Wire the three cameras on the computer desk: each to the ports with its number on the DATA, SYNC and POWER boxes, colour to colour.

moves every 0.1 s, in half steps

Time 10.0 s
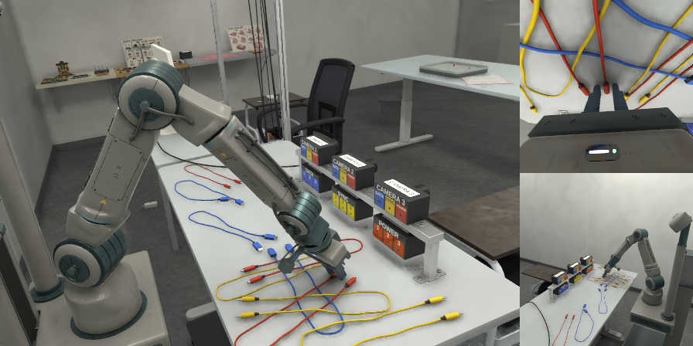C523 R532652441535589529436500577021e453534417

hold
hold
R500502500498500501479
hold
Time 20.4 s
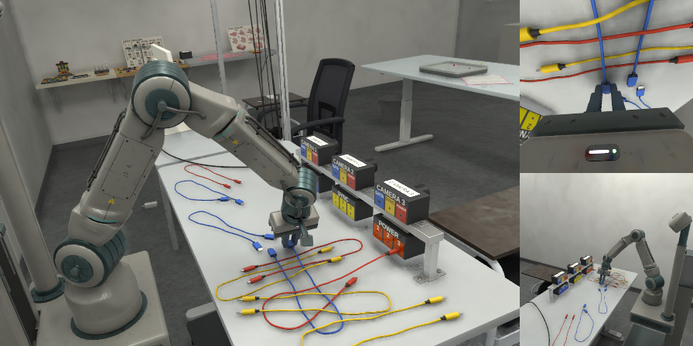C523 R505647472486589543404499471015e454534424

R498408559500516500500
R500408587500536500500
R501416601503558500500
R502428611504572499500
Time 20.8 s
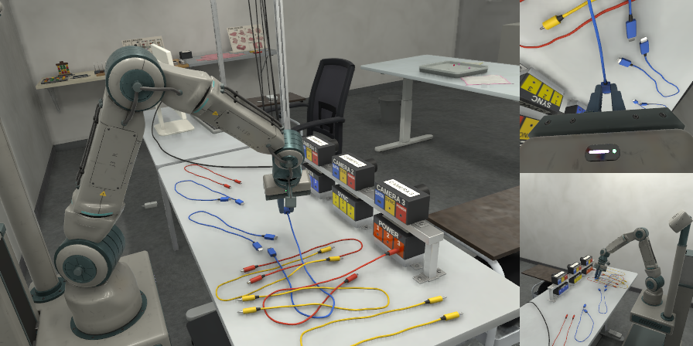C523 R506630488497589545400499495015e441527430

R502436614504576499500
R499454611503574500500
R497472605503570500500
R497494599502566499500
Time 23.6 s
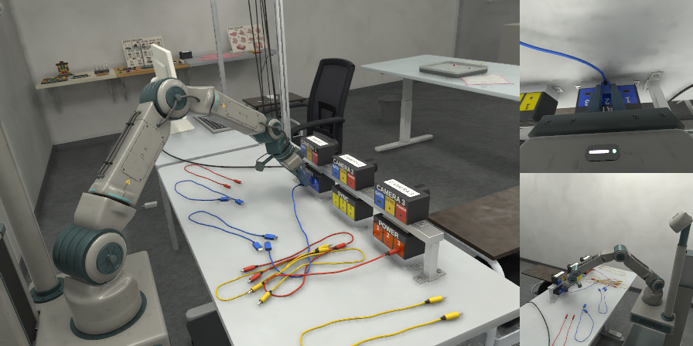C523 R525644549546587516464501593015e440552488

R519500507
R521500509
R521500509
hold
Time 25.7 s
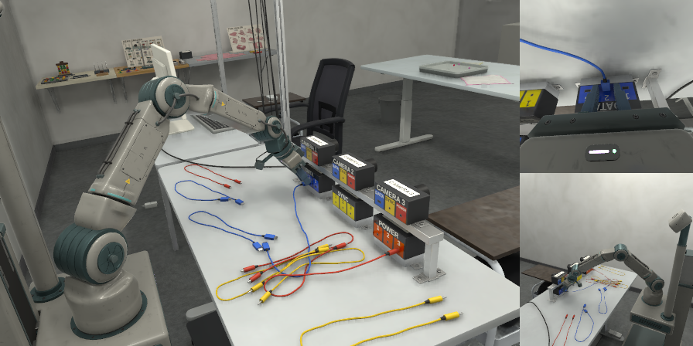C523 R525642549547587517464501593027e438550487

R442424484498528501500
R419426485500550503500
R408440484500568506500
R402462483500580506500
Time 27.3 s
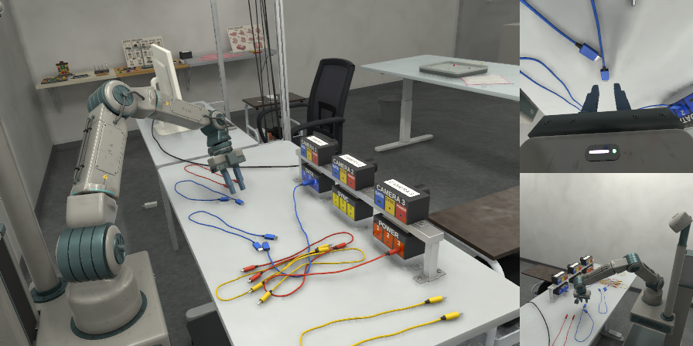C523 R470643541527590466578500563027e403554500

hold
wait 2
R497516497
R496532495500502500500
R497544497
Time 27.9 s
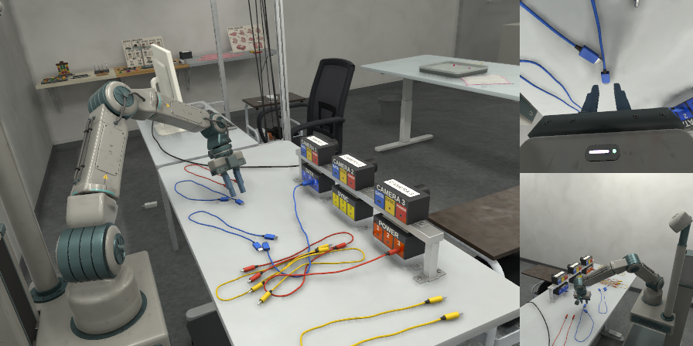C523 R470646541527590465578501562027e403555501

R500540500
R499528498
hold
R500502500
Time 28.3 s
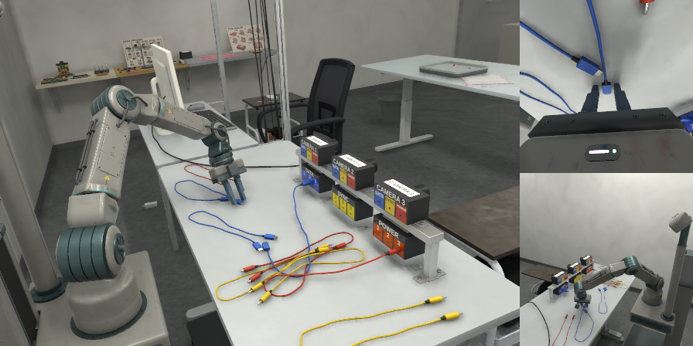C523 R470652541527590465578501562027e403557503

hold
R500500500500500500473
hold
hold
hold
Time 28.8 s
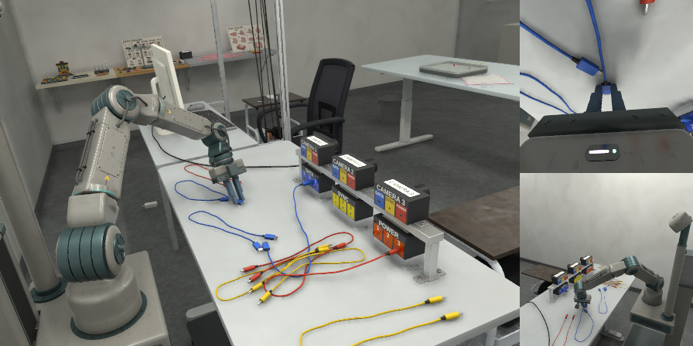C523 R470652541527590465578500562015e403557503

hold
hold
hold
hold
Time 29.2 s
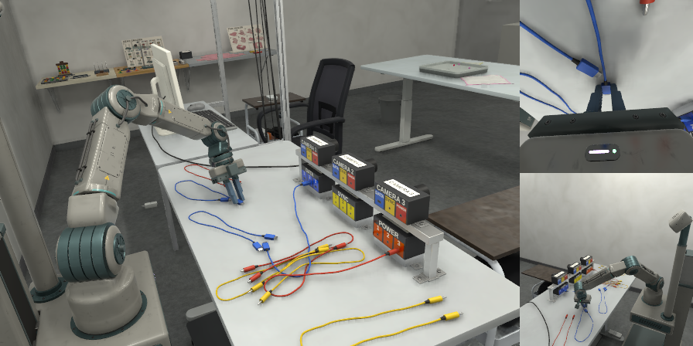C523 R470652541527590465578500562015e403557503

R500474500
R503444500500498500500
R513414502501482502500
R528404505500464500500
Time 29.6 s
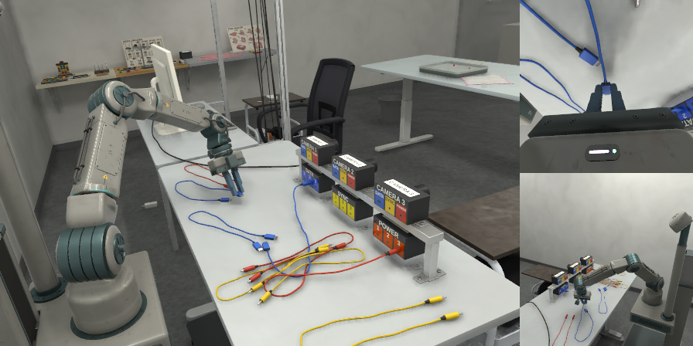C523 R471642541528590467575501566015e403552499

R550410510500442500500
R570434517500426500500
R586470521500418500500
R593500526499416498500
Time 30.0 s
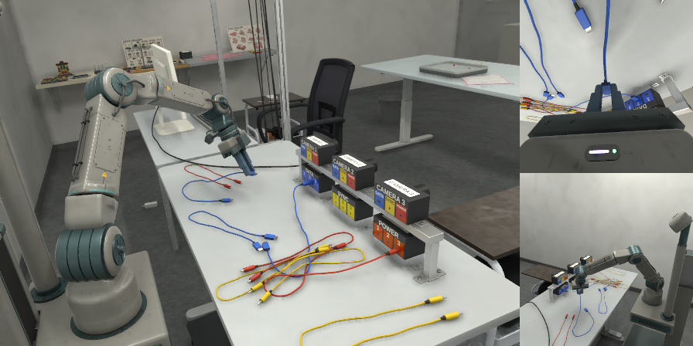C523 R484629544540590484536501593015e408544490

R591526530499416498500
R587540531500418500500
R587552531502424499500
R587556531502436499500
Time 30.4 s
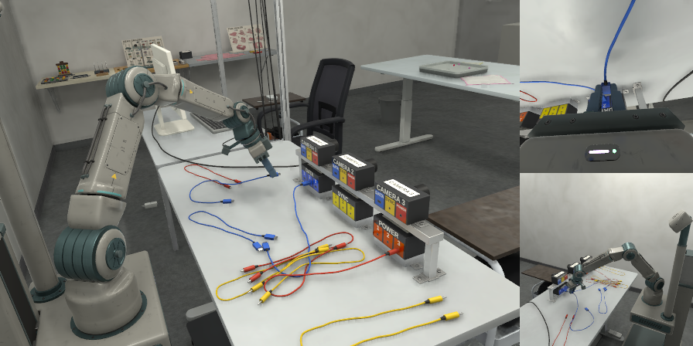C523 R500634550543590504486502599015e423544488

R578552531502462499500
R566542525501484502500
R541524518
R523508509
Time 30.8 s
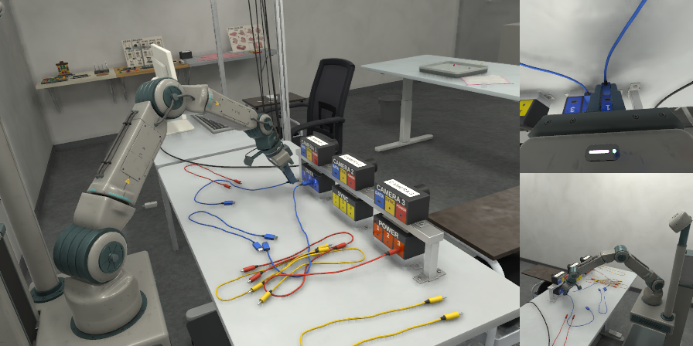C523 R515644555540590515463501593015e437552490

R511500504
R505502503
hold
R500498500
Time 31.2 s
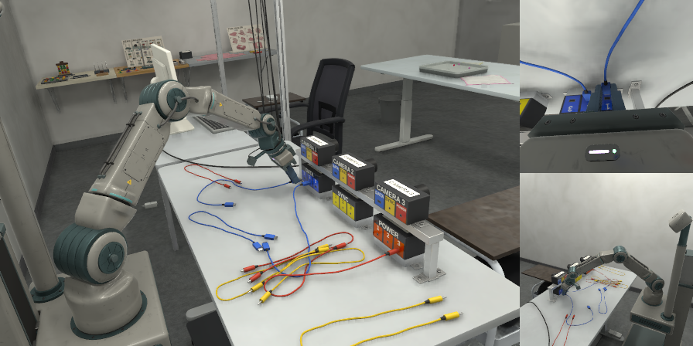C523 R517645556540590515463501593015e438553490

hold
hold
hold
hold
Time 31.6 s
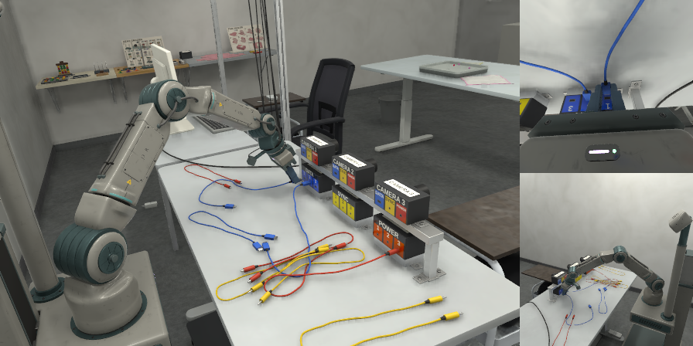C523 R517644556540590515463501593015e438553490

hold
hold
R508500504500500497500
R515500506
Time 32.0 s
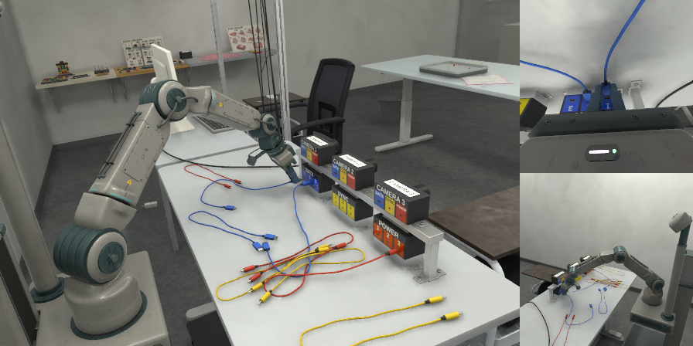C523 R518644556541590515463501593015e438553490

R517500504
R513500502
R511500504
R511500504
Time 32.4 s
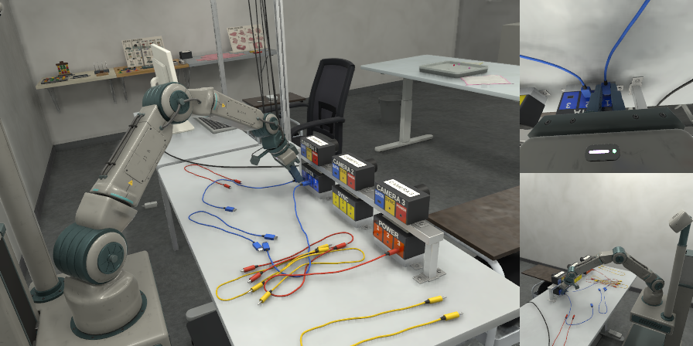C523 R520644557541590515463501593015e440555491

R514500504
R516500507
R519500507
R521502509
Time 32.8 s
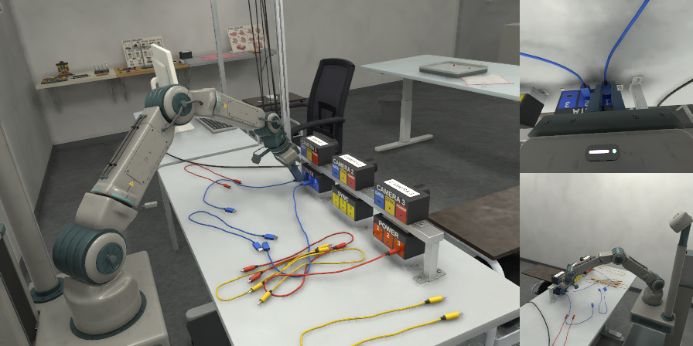C523 R521644558540591514463502593015e441556492

R526502509
R522502508
hold
R523502509
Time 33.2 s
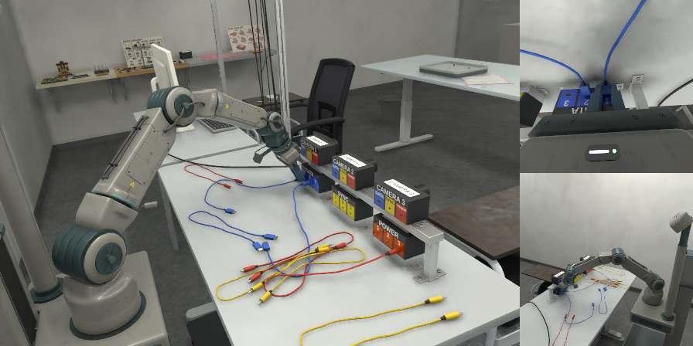C523 R522644558539591514463502593015e442557492

hold
hold
hold
R518502506
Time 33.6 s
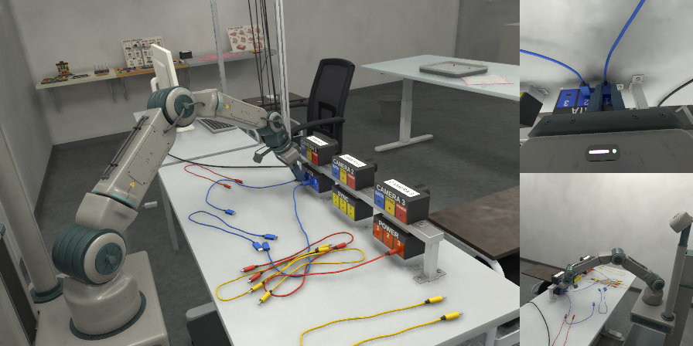C523 R522644558539591514463502593015e442558492

R511502504
R503500500
R499500498
R499500498
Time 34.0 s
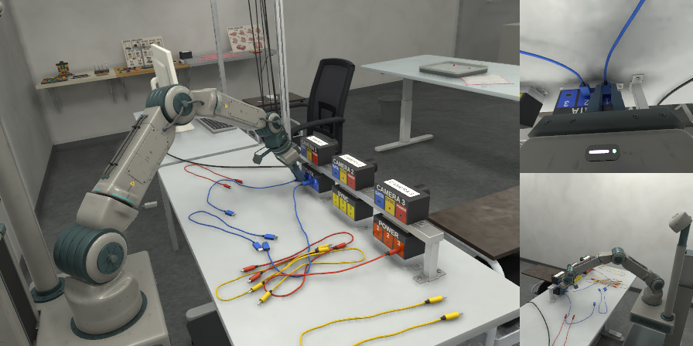C523 R522644558541590515463501593015e441556491

hold
R500500497
R499500498
hold
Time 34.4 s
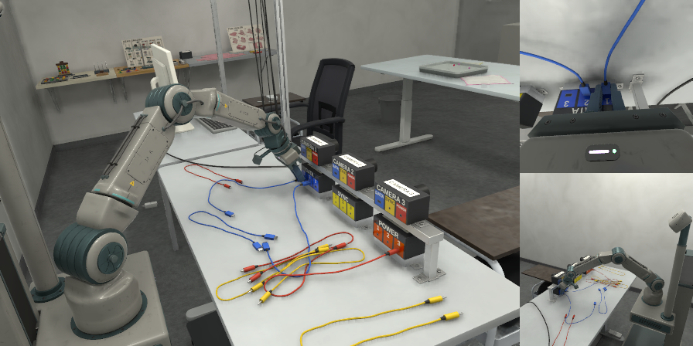C523 R522644558541590515463501593015e441556491

hold
hold
hold
hold
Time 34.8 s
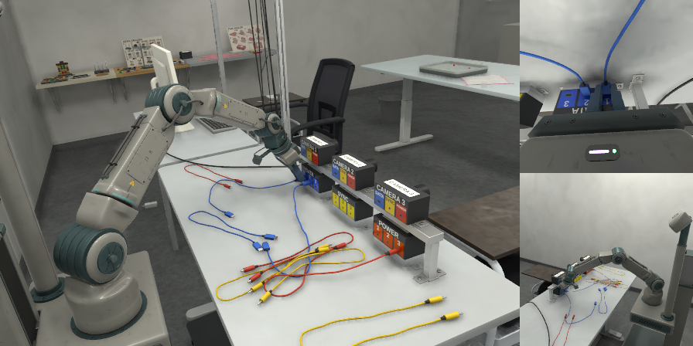C523 R522644558541590515463501593015e441556491

R497500497
hold
hold
hold
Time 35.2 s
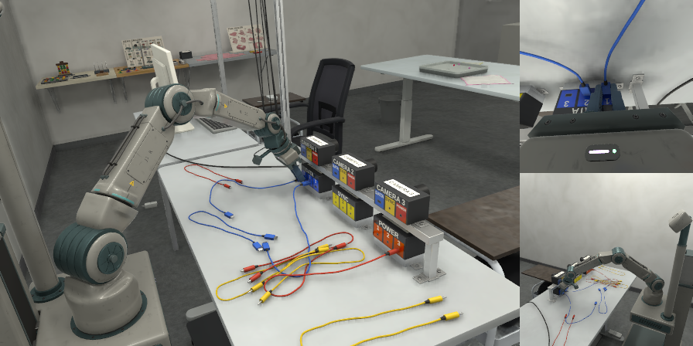C523 R522644558542590515463501593015e441556491

hold
hold
hold
hold
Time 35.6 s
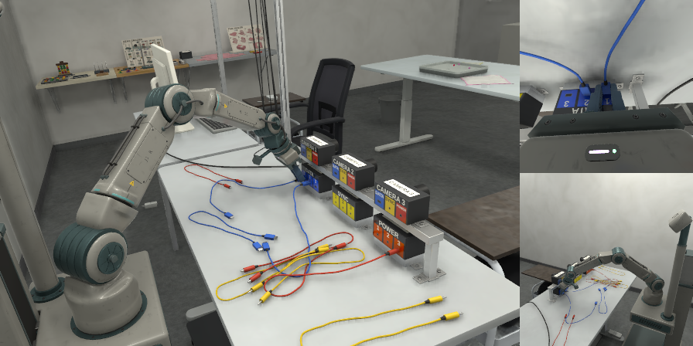C523 R522644558542590515463501593015e441556491

hold
hold
hold
hold
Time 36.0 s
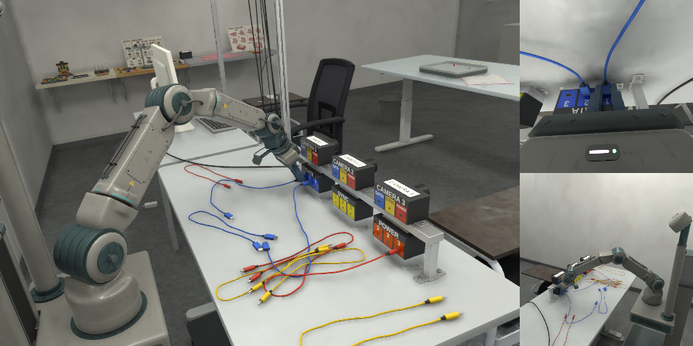C523 R522644558542590515463501593015e441556491

hold
R500500500500500500500
hold
hold
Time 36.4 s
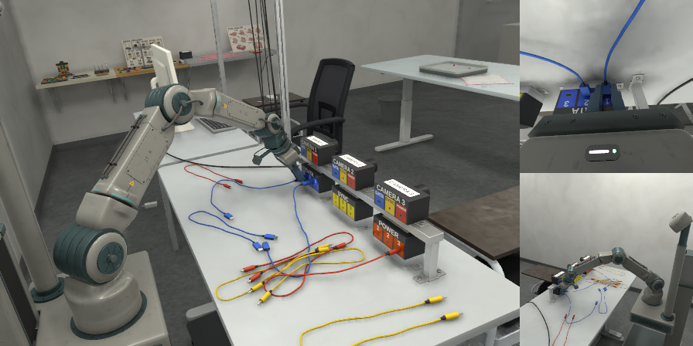C523 R522644558542590515463501593015e441556491

hold
R500500500500500500512
R499500498
hold
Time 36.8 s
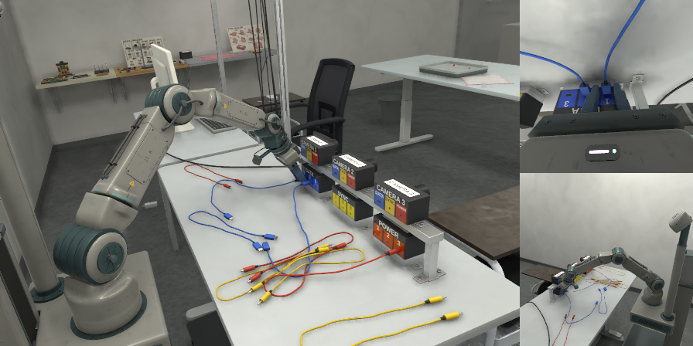C523 R522644558542590515463501593027e441556491

R497498500
R497498500
R492480491
R486456480
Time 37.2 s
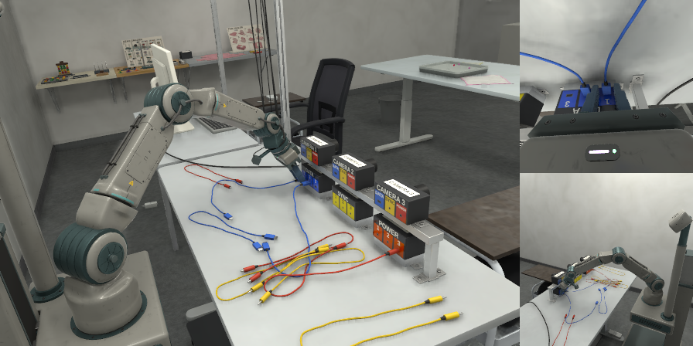C523 R521643557541590515463501593027e440555491

R473444449500502500500
R460454413500504500500
R453470383500520500500
R451484368500542500500
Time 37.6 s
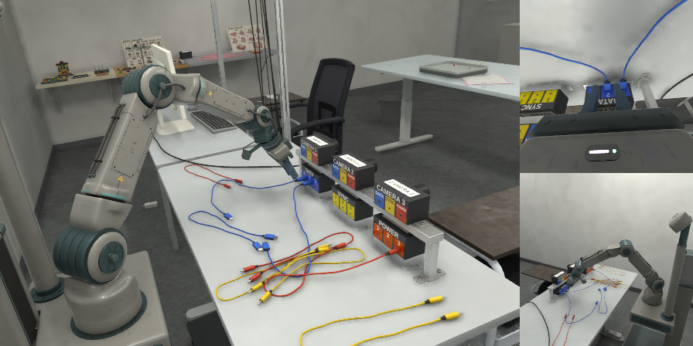C523 R514634542543589514468501595027e431541480

R455496363500562500500
R456502359500570500500
R455504357500574500500
R452506360500572500500
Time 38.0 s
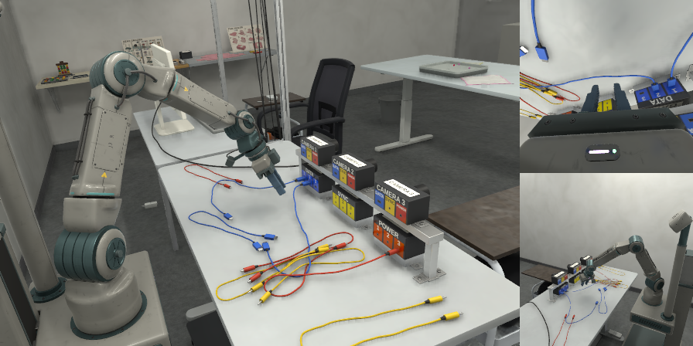C523 R505633517545589497507500600027e417533474

R452512365498554501500
R455518373497530500500
R466532403
R479542442
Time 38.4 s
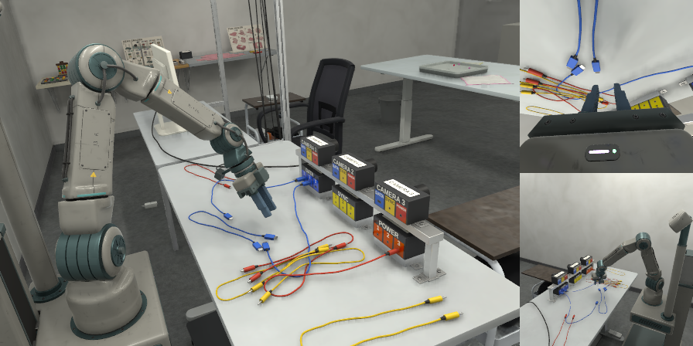C523 R495637488542589483538500593027e411528467

R492540475
R498526491
R499512498
hold
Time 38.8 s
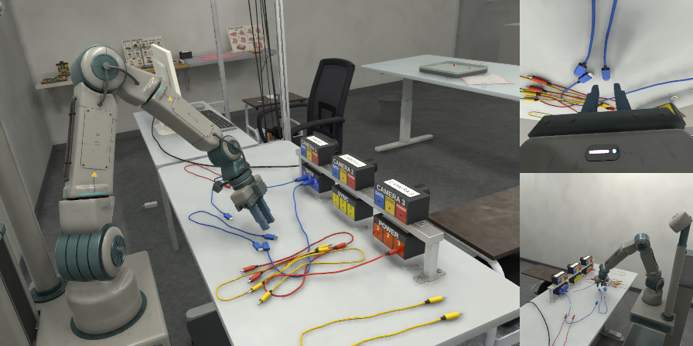C523 R494643485542589482538501593027e411529469

R500502500
hold
hold
hold
R500516500500502500500
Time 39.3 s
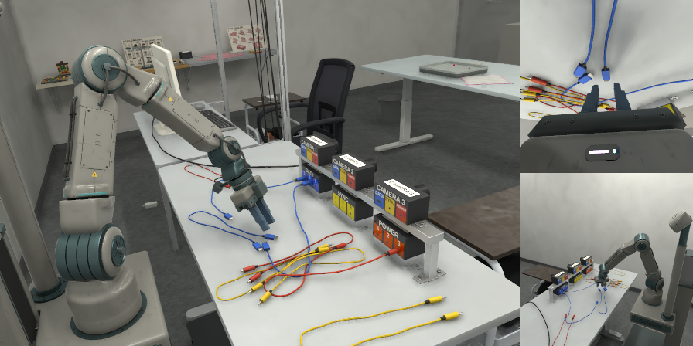C523 R494643485542589482538501593027e411530470

R500532500
R500542500
R500538500
R500526500
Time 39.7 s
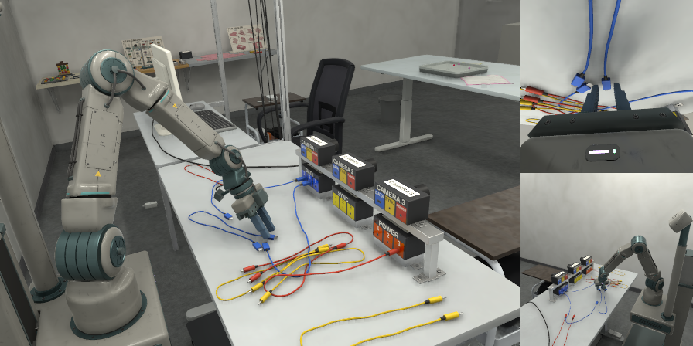C523 R494650485542589481539501592027e413533476

R500512500
hold
R500500500
R500500500501500502473
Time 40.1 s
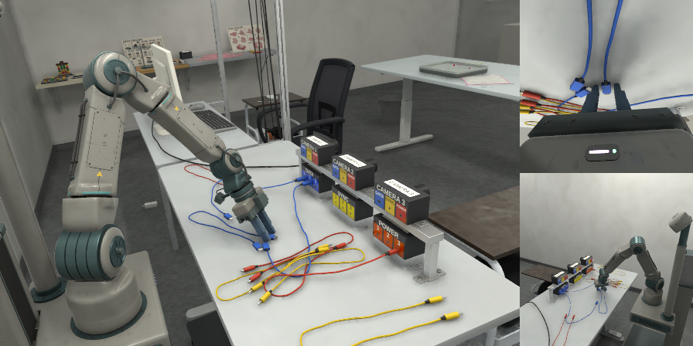C523 R494652485542589482539501592027e414534477

hold
R500500500500500500500
hold
hold
